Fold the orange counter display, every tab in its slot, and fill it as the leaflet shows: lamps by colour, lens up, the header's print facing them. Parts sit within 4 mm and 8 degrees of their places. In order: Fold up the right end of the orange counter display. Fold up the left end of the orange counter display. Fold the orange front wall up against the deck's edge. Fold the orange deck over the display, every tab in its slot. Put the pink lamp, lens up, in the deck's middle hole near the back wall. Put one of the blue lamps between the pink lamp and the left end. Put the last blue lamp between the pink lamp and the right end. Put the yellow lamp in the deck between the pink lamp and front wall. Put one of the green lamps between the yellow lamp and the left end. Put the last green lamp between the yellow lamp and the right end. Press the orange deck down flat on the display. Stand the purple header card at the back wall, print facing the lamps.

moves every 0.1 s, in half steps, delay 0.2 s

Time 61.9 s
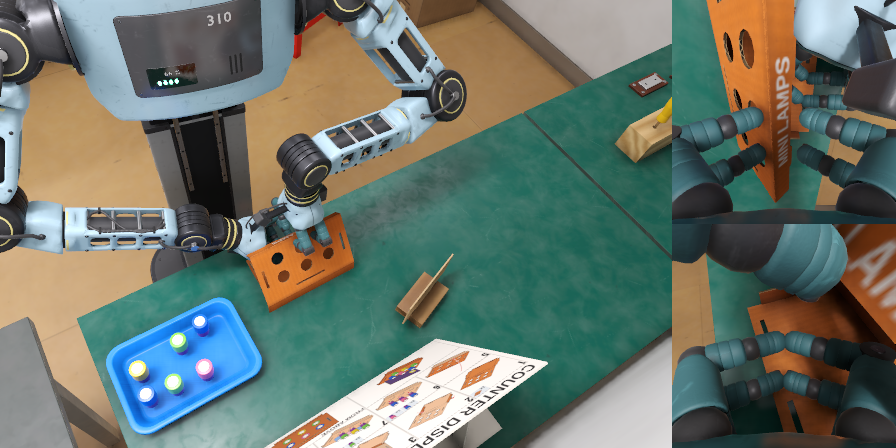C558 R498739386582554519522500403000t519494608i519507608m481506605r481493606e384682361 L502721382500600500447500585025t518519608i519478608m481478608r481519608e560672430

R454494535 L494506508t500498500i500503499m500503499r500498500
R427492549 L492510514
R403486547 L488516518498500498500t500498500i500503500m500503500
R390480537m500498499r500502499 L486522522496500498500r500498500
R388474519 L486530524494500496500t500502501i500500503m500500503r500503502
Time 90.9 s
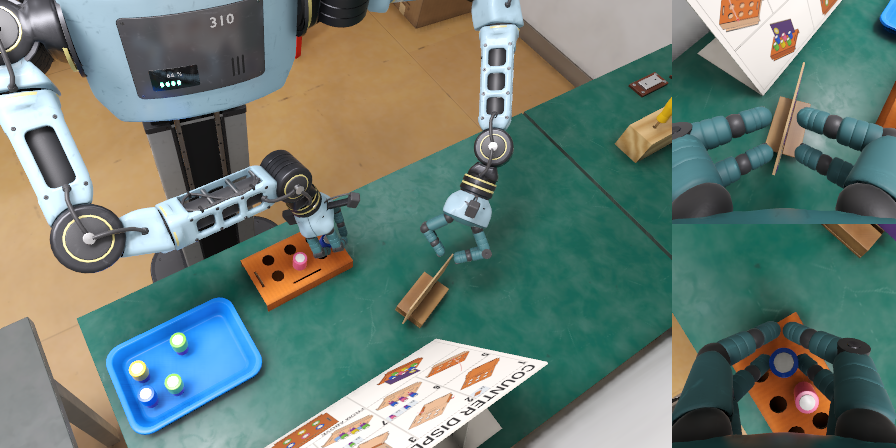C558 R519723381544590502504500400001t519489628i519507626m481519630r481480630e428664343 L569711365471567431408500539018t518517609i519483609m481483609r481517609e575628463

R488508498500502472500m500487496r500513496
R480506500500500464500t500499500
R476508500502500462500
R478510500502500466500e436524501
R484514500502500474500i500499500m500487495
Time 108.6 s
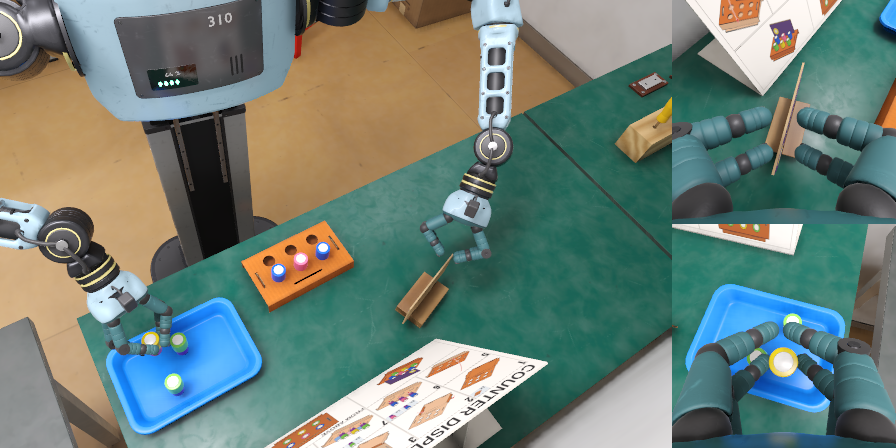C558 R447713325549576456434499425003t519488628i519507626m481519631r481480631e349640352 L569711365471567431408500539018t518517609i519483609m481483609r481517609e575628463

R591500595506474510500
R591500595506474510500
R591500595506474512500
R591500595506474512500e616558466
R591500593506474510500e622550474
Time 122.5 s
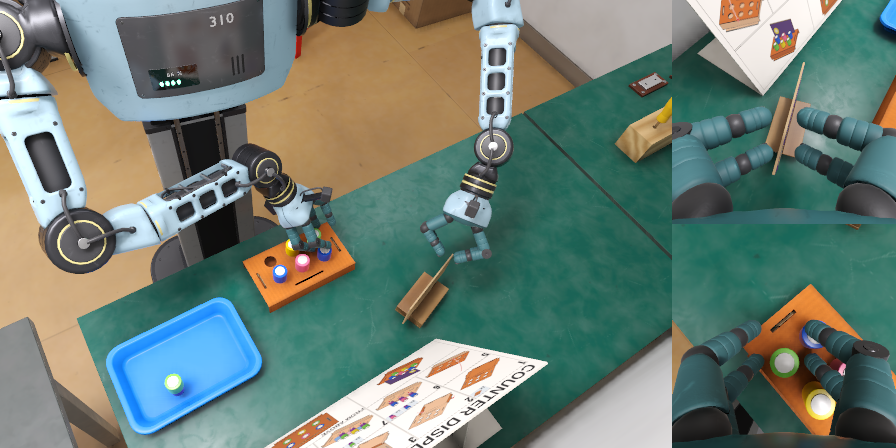C558 R512729388555583491485500401039t519472631i519528631m481528631r481472631e421673347 L569711365471567431408500539018t518517609i519483609m481483609r481517609e575628463

hold
Rt500498500i500504500m500502500r500498500
Ri500504500
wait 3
Rt500498500i500503500m500503500r500498500
hold
Rm500502500
hold
Ri500501501
Ri500500501
hold
Ri500499500
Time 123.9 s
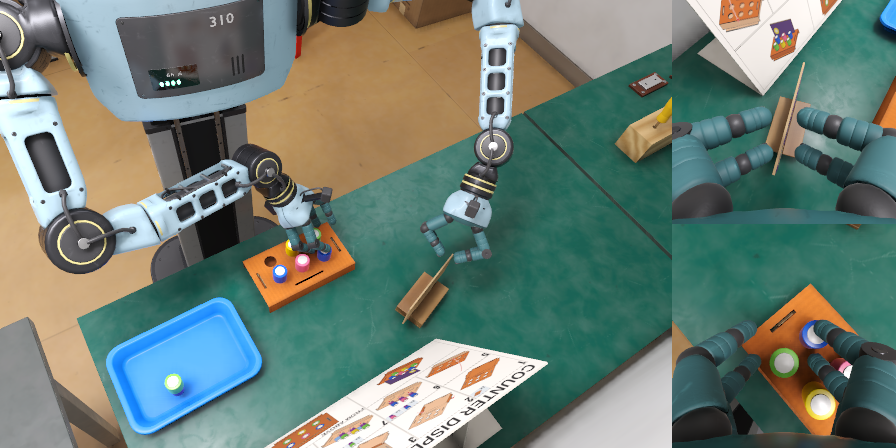C558 R512729388555583491485500401050t519468631i519534631m481532631r481469631e421673347 L569711365471567431408500539018t518517609i519483609m481483609r481517609e575628463

hold
Ri500499500
Rt500498500i500501500m500502500r500497500
hold
Rm500502500r500498500
Ri500501500
Ri500501500
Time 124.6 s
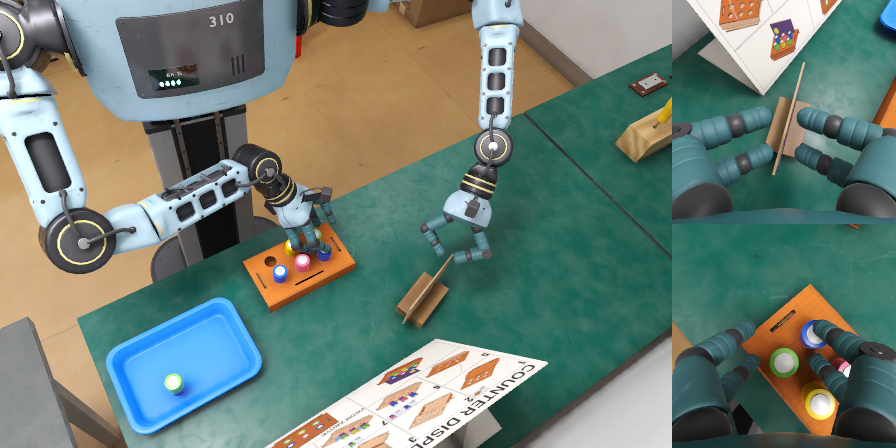C558 R512729388555583491484500401050t519467631i519534631m481533631r481467631e421673347 L569711365471567431408500539018t518517609i519483609m481483609r481517609e575628463

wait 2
R498474500t500498500i500502500m500502500r500499500
R494452496e502484484
R480440476500506498500t500499500i500501500e484478472
R461446451498512498500r500499500e460476463
R441462427498518496500e432478461
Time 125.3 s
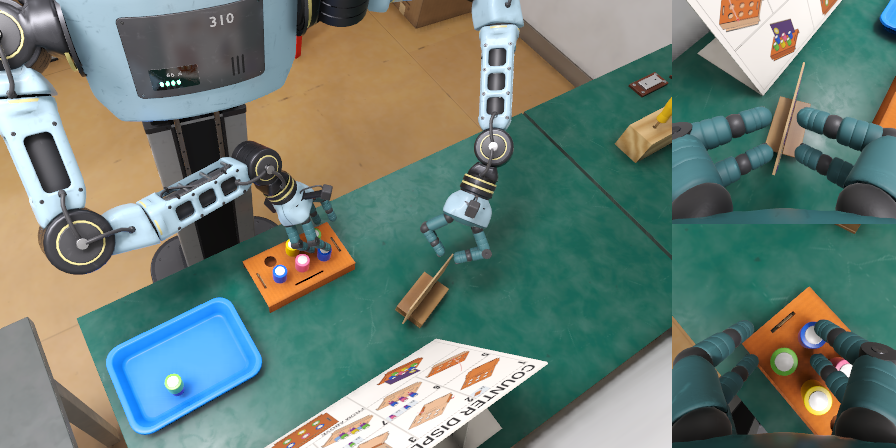C558 R512726388555583491484500401054t519465631i519535631m481534631r481466631e421672346 L569711365471567431408500539018t518517609i519483609m481483609r481517609e575628463

R427478409498522496500e412478463
R421488401496524494500e398478469
R417494399496524494500e394474475
R417494397496524494500e394470483
R417494397496526494500e394464487
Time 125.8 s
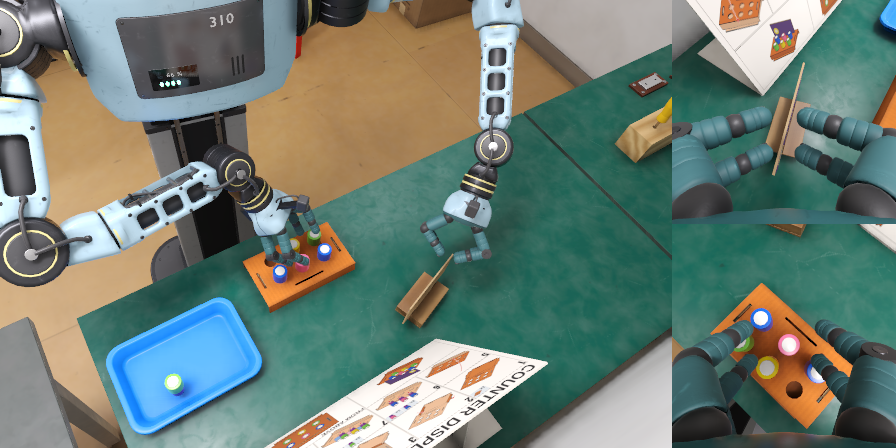C558 R501718373556581484473500404054t519465631i519535631m481535631r481465631e407667339 L569711365471567431408500539018t518517609i519483609m481483609r481517609e575628463

R417492397496526496500
R417494397496526496500
R419494397496524494500
R417494397496524494500e408456515
R417492397496524494500e416452517
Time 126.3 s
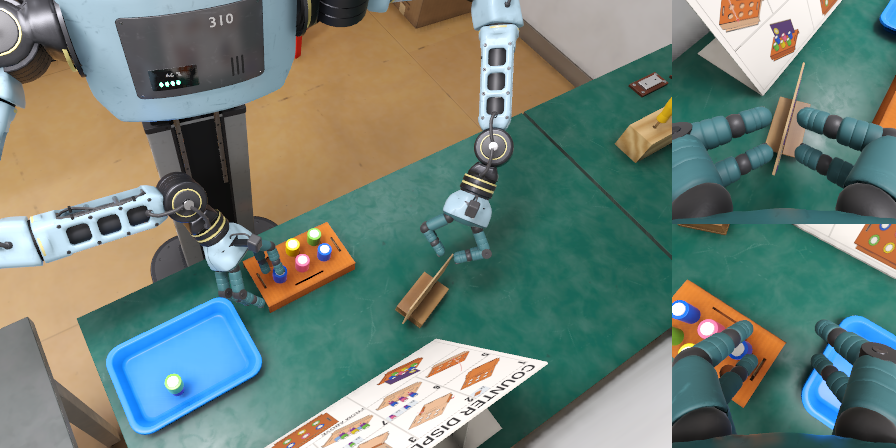C558 R484717351555579472456499410054t519465631i519535631m481535631r481465631e384660336 L569711365471567431408500539018t518517609i519483609m481483609r481517609e575628463

R417494397496526496500e422452519
R417494397496526496500e430456523
R419494399496526494500e436458525
R421496401496526494500e446464525
R427500409496524494500e456470523
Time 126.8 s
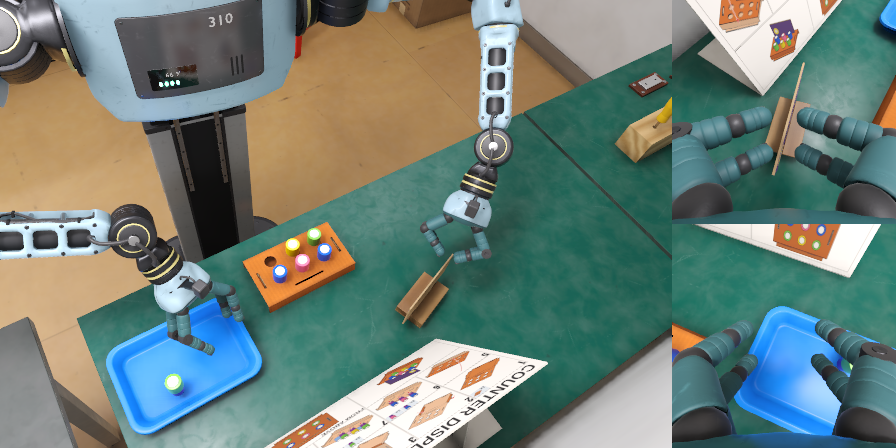C558 R467715329552576461441499419054t519465631i519535631m481535631r481465631e366651340 L569711365471567431408500539018t518517609i519483609m481483609r481517609e575628463

R445518431e474484516
R465532460498510498500
R482532482
hold
hold
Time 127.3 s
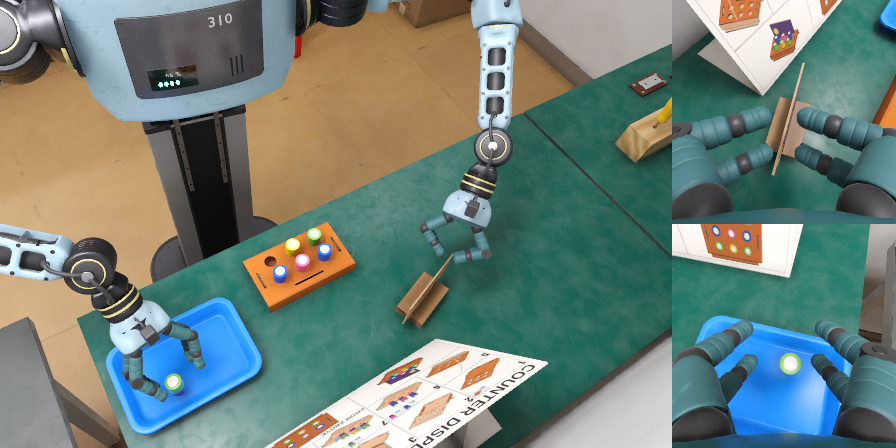C558 R454717312549573453430500428054t519465631i519535631m481535631r481465631e358645344 L569711365471567431408500539018t518517609i519483609m481483609r481517609e575628463

hold
hold
R498516502t500512500i500488500m500488500r500512500
R498532502e506526508
R498544504t500512500i500488500m500488500r500512500e508536512
R498542504t500502500i500494500m500494500r500505500e504536516
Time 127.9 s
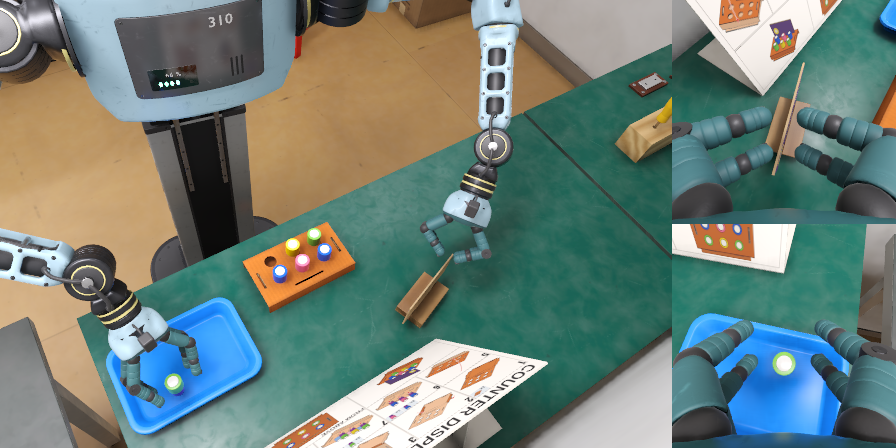C558 R453720311548573452429500429050t519467631i519534631m481533631r481467631e358646344 L569711365471567431408500539018t518517609i519483609m481483609r481517609e575628463

R498530502t500505499i500493499m500494499r500506499e502528514
R498518502t500505500i500495500m500496500r500504500e502520510
Ri500495500m500495500r500505500e500510506
Rt500502499i500496499m500495499r500504499
Rt500504498i500491497m500490497r500510497
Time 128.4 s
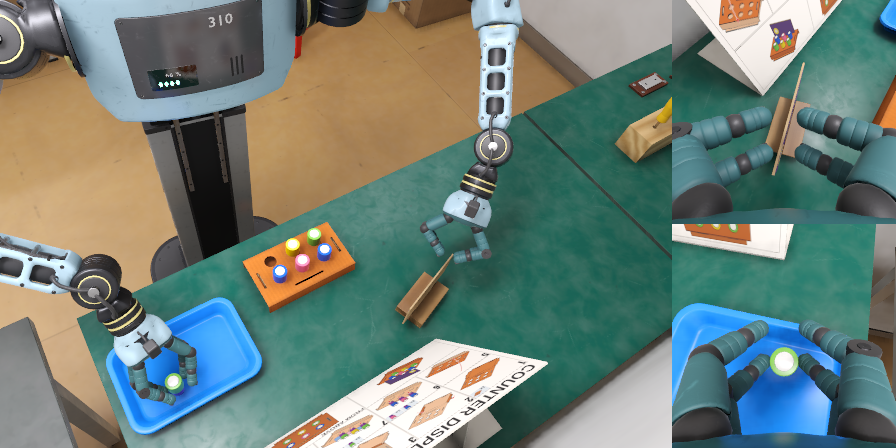C558 R453728311548573452430500429023t519480631i519520631m481521631r481479631e359653347 L569711365471567431408500539018t518517609i519483609m481483609r481517609e575628463

Rt500506497i500488495m500486495r500514495
hold
Rm500487495r500513495
Ri500498499
hold
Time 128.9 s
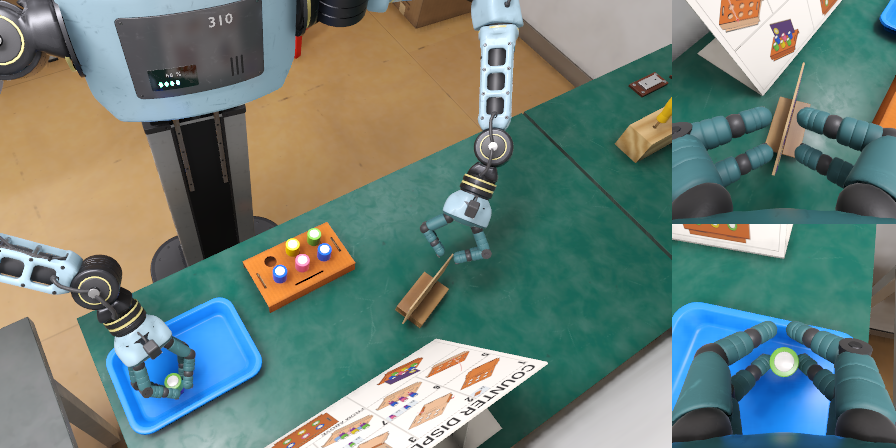C558 R453728311548573452429500429005t519487628i519508627m481519631r481481631e359653347 L569711365471567431408500539018t518517609i519483609m481483609r481517609e575628463

Ri500501500
hold
hold
hold
hold
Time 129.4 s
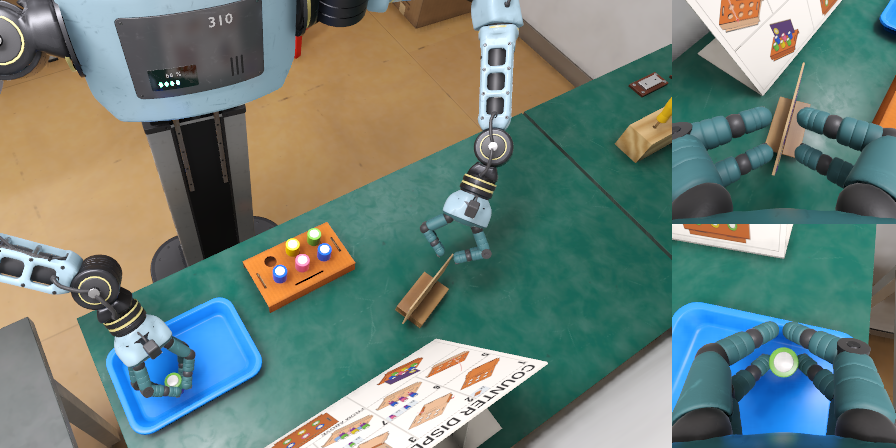C558 R453728311548573452429500429002t519488628i519507626m481519631r481481630e359653347 L569711365471567431408500539018t518517609i519483609m481483609r481517609e575628463

hold
hold
R498468502
R500436504
R510414518500494502500
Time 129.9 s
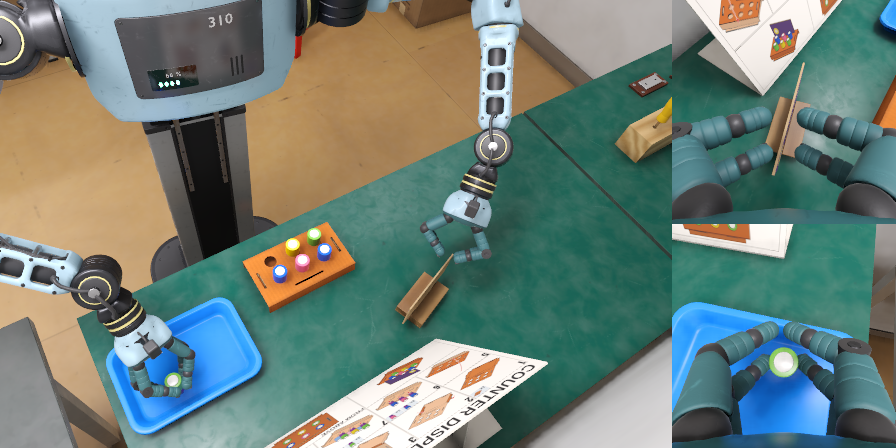C558 R453728311548573452429500429003t519488628i519507626m481519630r481481630e359653347 L569711365471567431408500539018t518517609i519483609m481483609r481517609e575628463

R523418540502488504500
R543442569504480508500
R557470593506474512500
R567490609508468514500e550526471
R571498615508466514500e562532467
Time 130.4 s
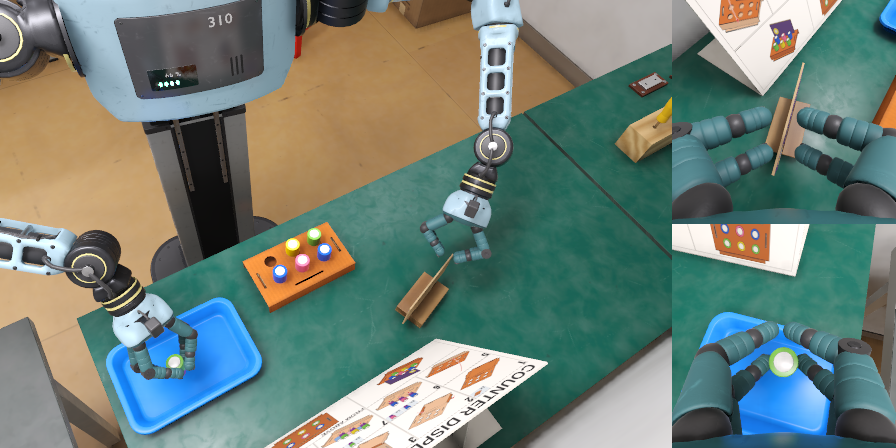C558 R457714316549574455433499426003t519488628i519507626m481519630r481481630e357649346 L569711365471567431408500539018t518517609i519483609m481483609r481517609e575628463

R570500617508466514500
R570502617508466514500
R570500619508466514500
R572500619508466514500e602542477
R570500619508466514500e612538481
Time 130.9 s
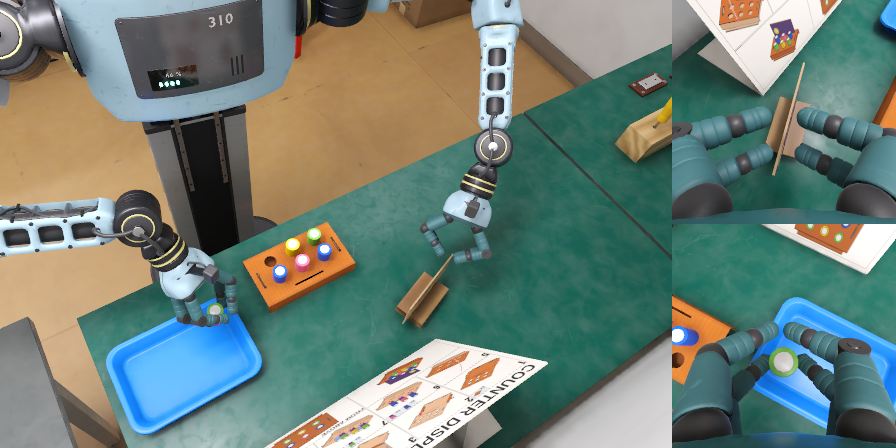C558 R471714340550582470452497412003t519488628i519507626m481519630r481481630e370656340 L569711365471567431408500539018t518517609i519483609m481483609r481517609e575628463

R570502617508466514500e616534488
R569506613508468514500e616532496
R563512605508470512500
R545528577506478508500
R523540546
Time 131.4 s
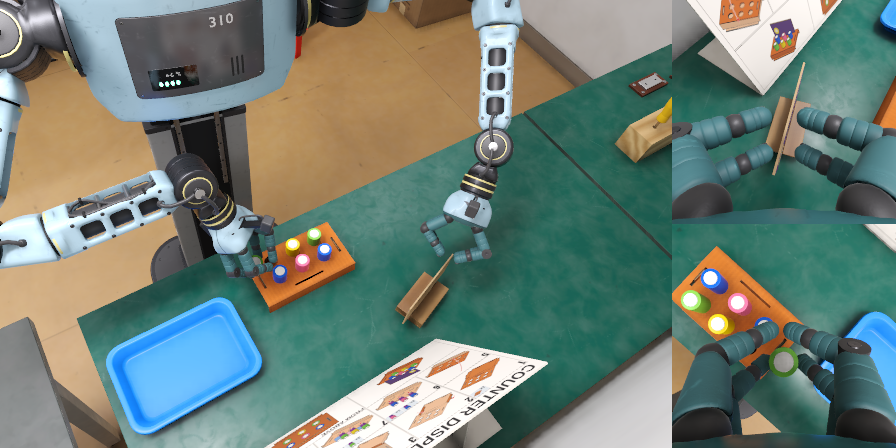C558 R487715364546588486475498403003t519488628i519507626m481519630r481481630e393664337 L569711365471567431408500539018t518517609i519483609m481483609r481517609e575628463

R508534520
R500520506502498500500
hold
hold
hold
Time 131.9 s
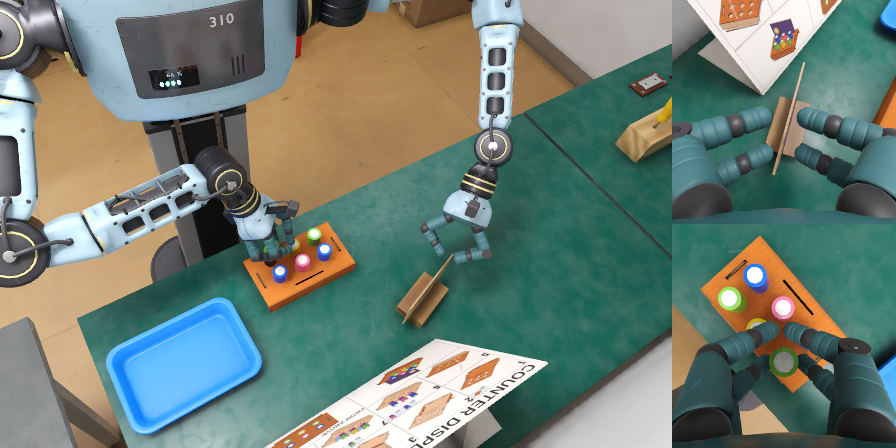C558 R493721375543590493485500401003t519488628i519507626m481519630r481481630e403669340 L569711365471567431408500539018t518517609i519483609m481483609r481517609e575628463

hold
hold
R496498502
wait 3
R500508500
R502518498
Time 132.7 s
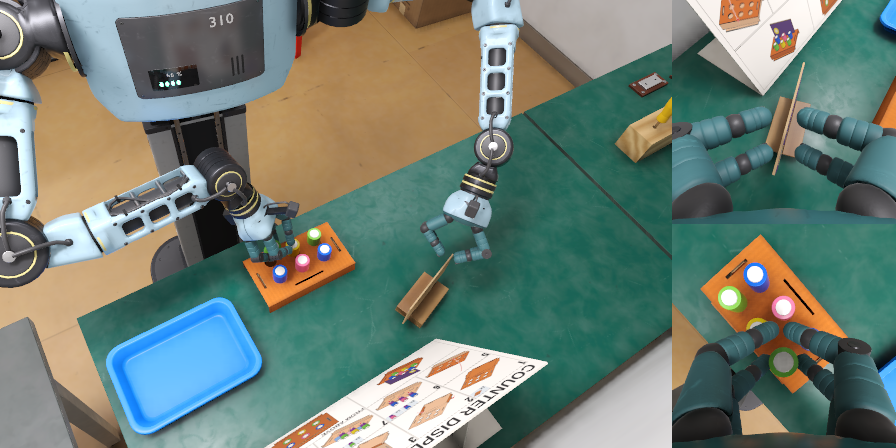C558 R493721375543590493485500401003t519488628i519507626m481519630r481481630e403669340 L569711365471567431408500539018t518517609i519483609m481483609r481517609e575628463

R506522498
R506518498498500496500
R502512500498500488500
R492508502496500478500e464504506
R484506504494500468500e440506509
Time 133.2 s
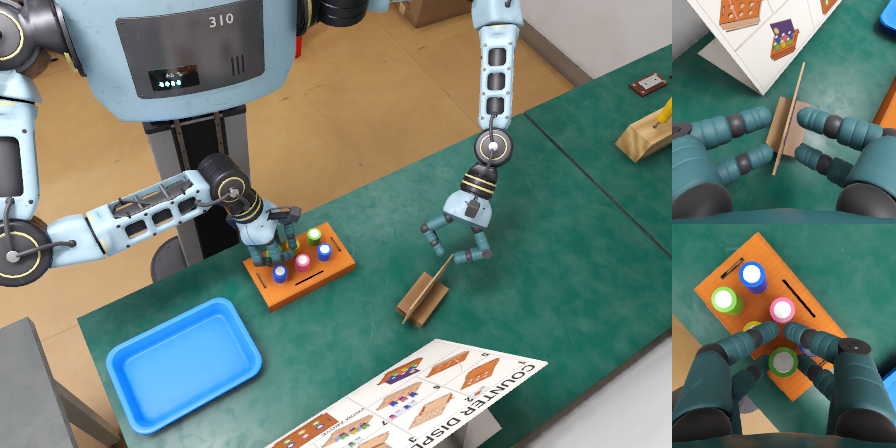C558 R494724374544589493485500401003t519488628i519507626m481518630r481482630e403670341 L569711365471567431408500539018t518517609i519483609m481483609r481517609e575628463

R478506504494500462500e426508517
R478510504494500464500e430510521
R482512504496500470500e442508521
R488516502e464506516
R492518502498500490500e482506512
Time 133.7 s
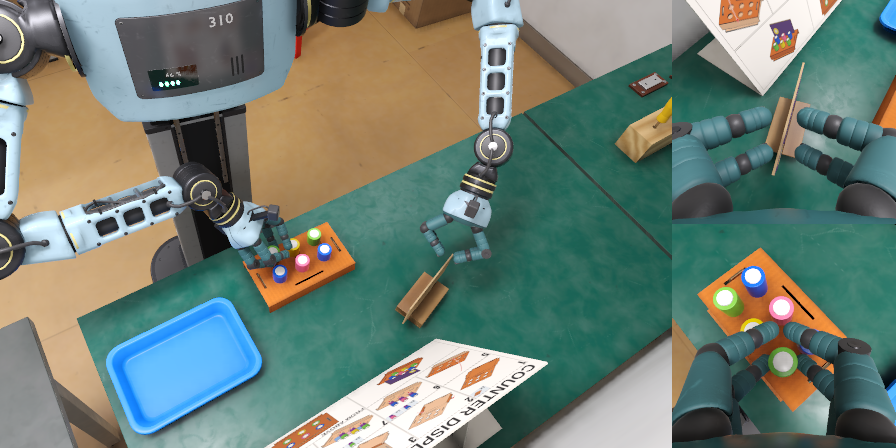C558 R492726374563577490485500401003t519488628i519507626m481518630r481482630e392671343 L569711365471567431408500539018t518517609i519483609m481483609r481517609e575628463

hold
hold
R498502500
hold
hold
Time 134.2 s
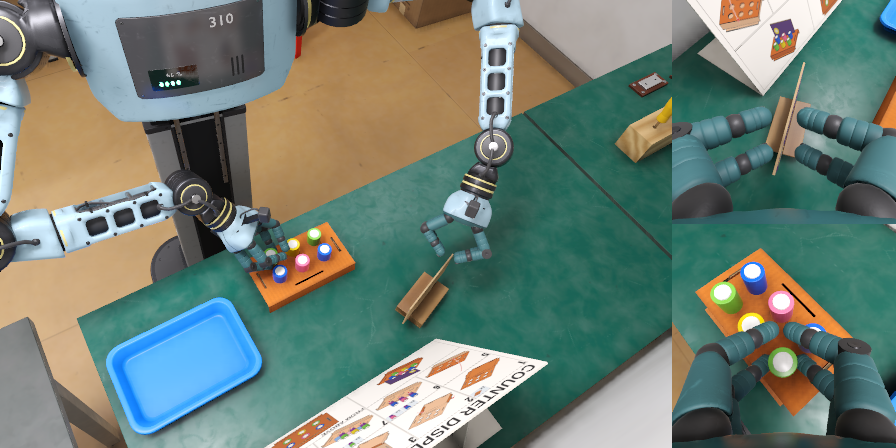C558 R491728374567573489485500401003t519488628i519507626m481518630r481482630e387672345 L569711365471567431408500539018t518517609i519483609m481483609r481517609e575628463

hold
hold
hold
hold
hold
hold
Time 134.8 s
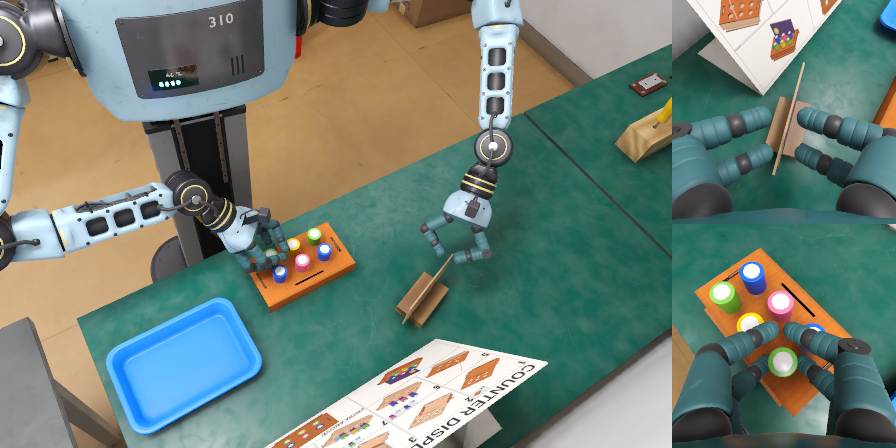C558 R491728374567573489485500401003t519488628i519507626m481518630r481482630e387672345 L569711365471567431408500539018t518517609i519483609m481483609r481517609e575628463

Rt500497501i500503502m500492498r500508498
Rt500491502i500512504m500501500r500499500
Rt500485503i500519504m500509501r500491501
Rt500487502i500518503m500510501r500490501
Rm500509501r500491501
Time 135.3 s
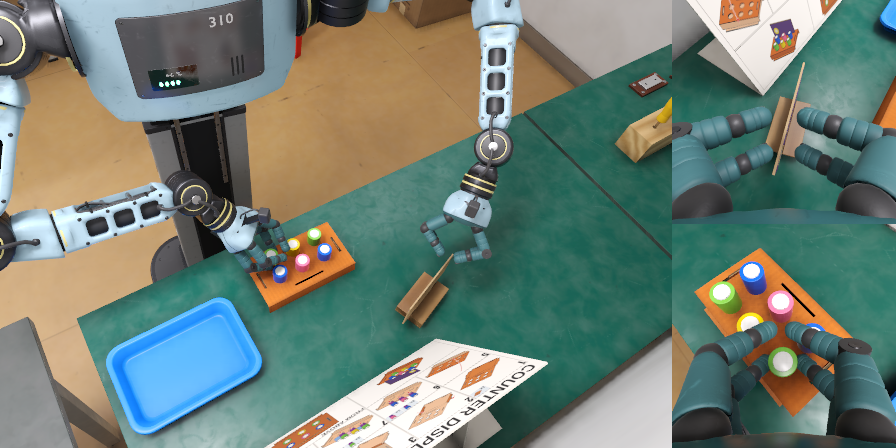C558 R491728374567573489485500401009t519485629i519511628m481518630r481482630e387672345 L569711365471567431408500539018t518517609i519483609m481483609r481517609e575628463

Rm500504500r500495500
Rr500498500
Ri500501500
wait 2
R496474502
R494450500500502500500
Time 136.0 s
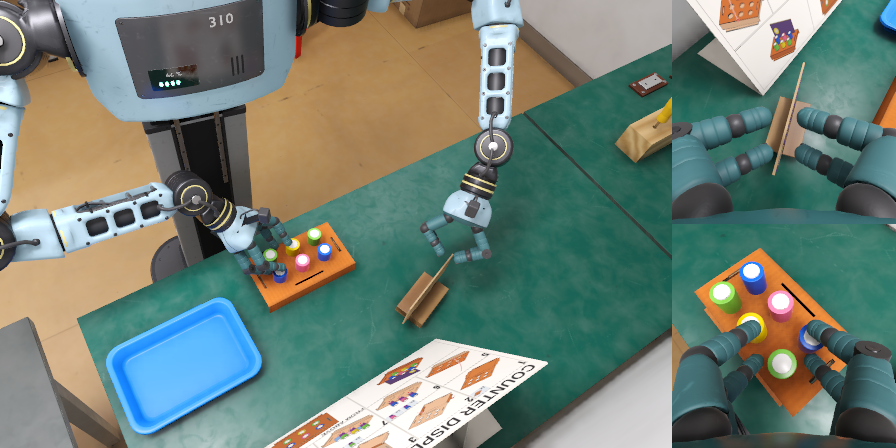C558 R491728374567573489485500401040t519472631i519528631m481528631r481472631e387672345 L569711365471567431408500539018t518517609i519483609m481483609r481517609e575628463

R488444498502510502500
R484456496502520502500
R480472494502530504500e500512512
R478486494504538506500e506520520
R476494492504544506500
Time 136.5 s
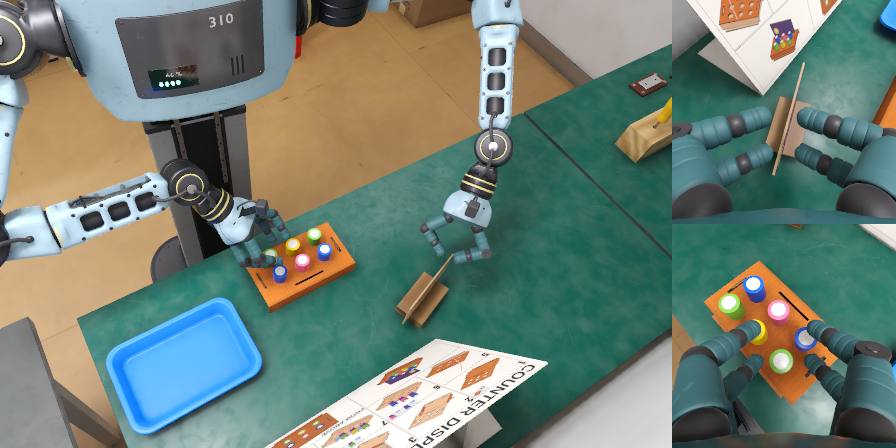C558 R489721374566574487480500402040t519472631i519528631m481528631r481472631e386671345 L569711365471567431408500539018t518517609i519483609m481483609r481517609e575628463

R474500492504546506500e503534540
R472502490502546506500e499540552
R472502490502546508500e497544562
R472504492504546508500e499544568
R472506492504546508500e501542572
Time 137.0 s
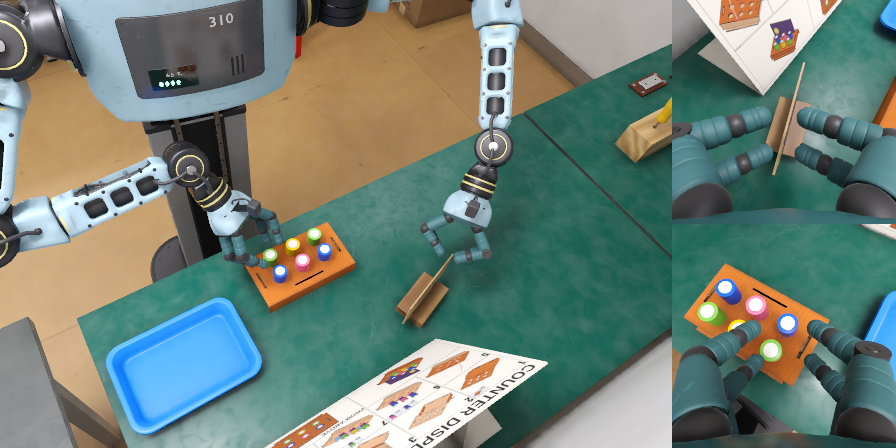C558 R485719371556577471452502412040t519472631i519528631m481528631r481472631e386677351 L569711365471567431408500539018t518517609i519483609m481483609r481517609e575628463

R476508492504546506500e505540574
R478512492502544506500e507538574
R480520494502536506500e501530570
R480532494500524504500e493522562
R486542496500514502500e487514556
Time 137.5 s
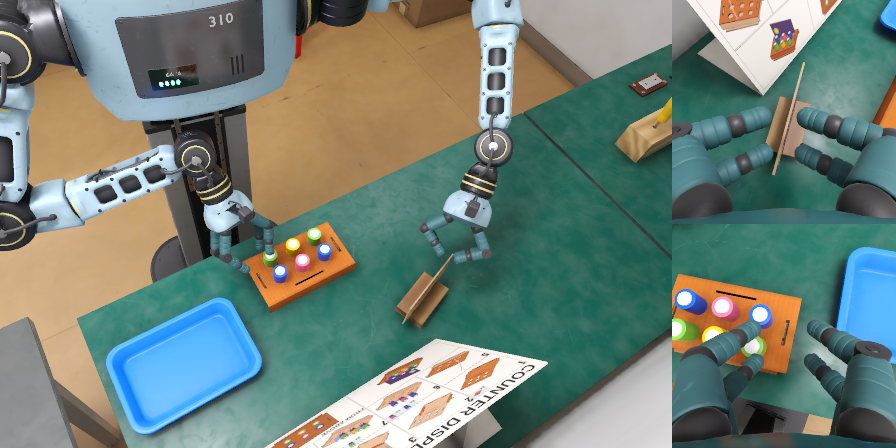C558 R480721369541581458426501432040t519472631i519528631m481528631r481472631e386685365 L569711365471567431408500539018t518517609i519483609m481483609r481517609e575628463

R490548498e485510548
R494542500e489506540
R496532502e492504532
R498524502e494504528
R498516502e496504524
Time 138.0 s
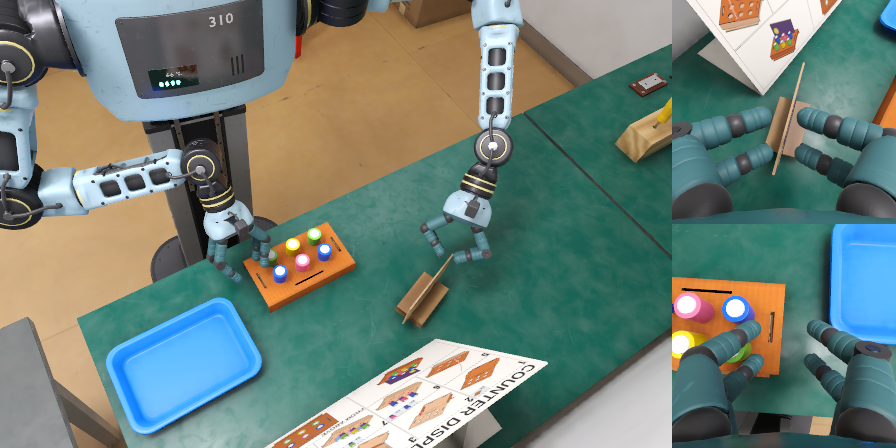C558 R477729368534582454419500441040t519472631i519528631m481528631r481472631e384689376 L569711365471567431408500539018t518517609i519483609m481483609r481517609e575628463

R498516502e498504522
R496516500e498502522
hold
hold
Rr500497502
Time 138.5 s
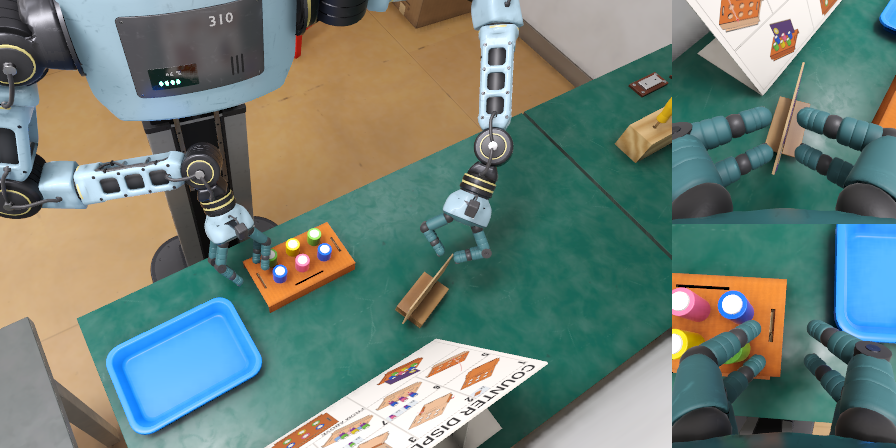C558 R477731368535582454419502441040t519472631i519528631m481528631r481474630e383689381 L569711365471567431408500539018t518517609i519483609m481483609r481517609e575628463

Rr500497503
Rr500496503
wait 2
Rr500495503 Lt500502503i500498503m500498503r500502503
Lt500512513i500488513m500488513r500512513
Lt500528521i500470522m500470522r500529522
Rr500494503 Lt500538519i500459519m500459519r500541519
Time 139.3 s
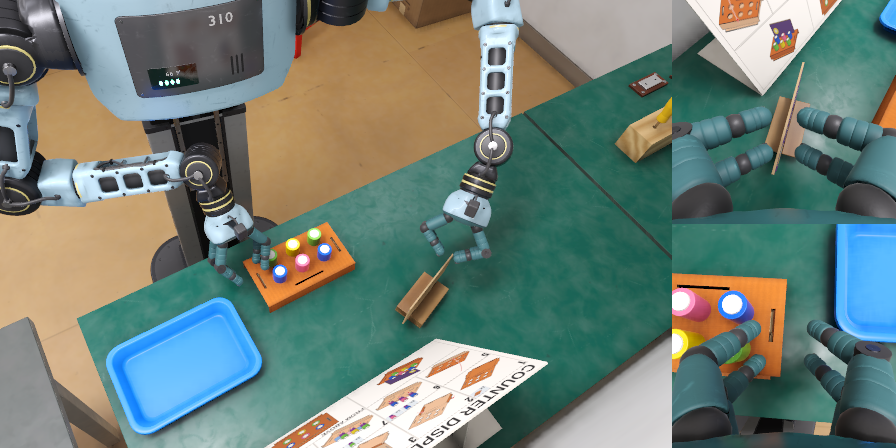C558 R477731368536582454419502441040t519472631i519528631m481528631r481474630e382689382 L569711365471567431408500539019t518518609i519483609m481483610r481518610e575628463

Lt500536509i500464510m500464510r500536510
Li500479502m500479502r500521502
Rr500493502 Li500489499m500489499r500511499
hold
Rr500492502 Li500497500
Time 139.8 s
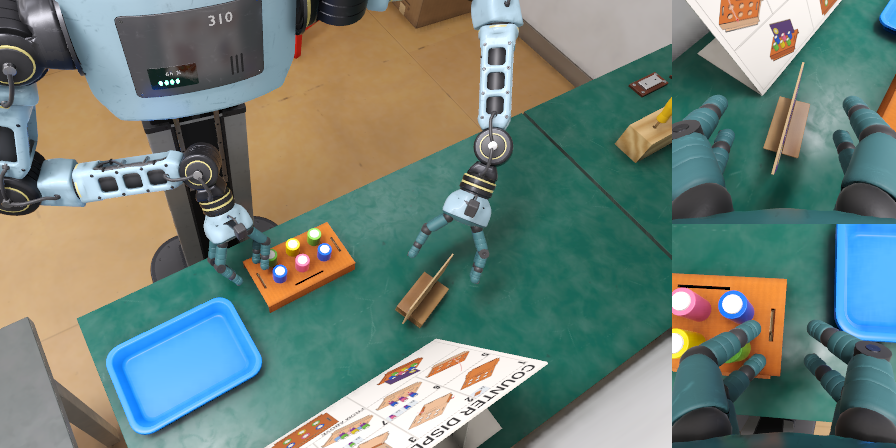C558 R477731368536582455419503441040t519472631i519528631m481528631r481474631e382689382 L569711365471567431408500539108t519563632i519439632m481439632r481561632e575628463

R496502500
R496474500
R502450490496498504500r500492502
R510428472496494500500r500497500
R513434444494486498500r500503499e507494456
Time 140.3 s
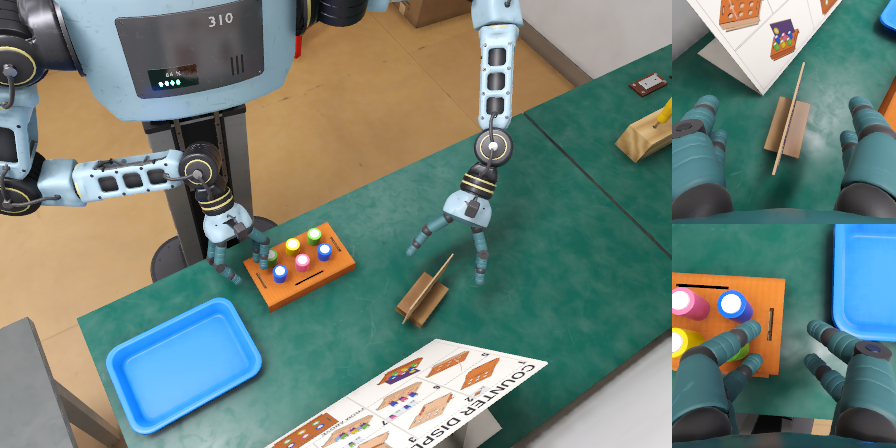C558 R477729368535582454419501441040t519472631i519528631m481528631r481468633e382689383 L569711365471567431408500539112t519566631i519434631m481434631r481566631e575628463

R513452410494480494500r500505498e491482434
R500470384492474492500e463466420
R474478374492472490500r500503499e431446421
R446480377492470490500e403426427
R423480385492472490500e387406437
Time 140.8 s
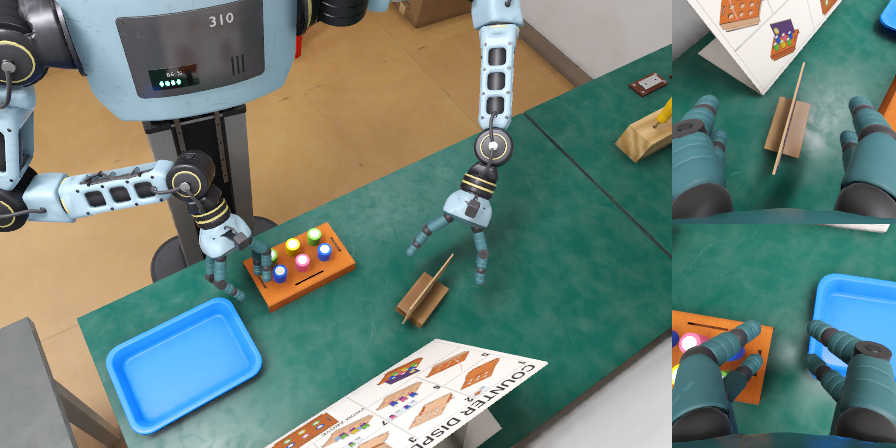C558 R479719352542579456427501432040t519472631i519528631m481528631r481471631e382687374 L569711365471567431408500539112t519566631i519434631m481434631r481566631e575628463

R409480393492472490500
R399482401492474490500
R389482413492474490500
R379482430492474490500
R373482456492476490500
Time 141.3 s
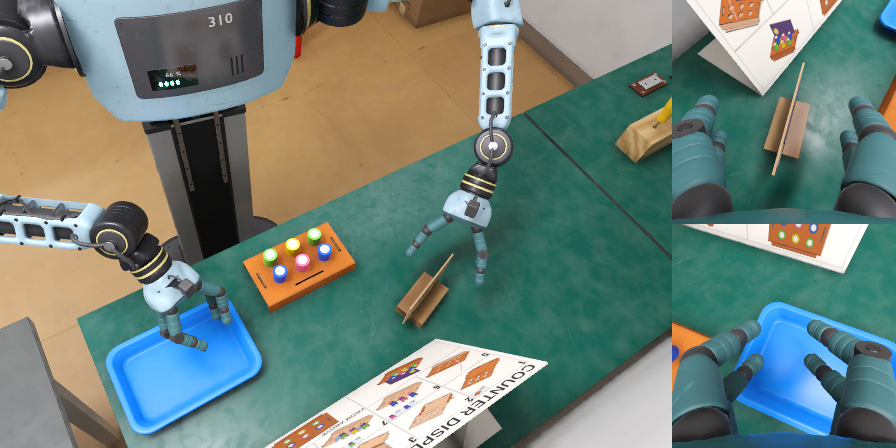C558 R463715329556574462443501418040t519472631i519528631m481528631r481472631e359668361 L569711365471567431408500539112t519566631i519434631m481434631r481566631e575628463

R368484488494478490500
R380486510494480492500
R402488525496482494500
R432494527498486496500
R460500521
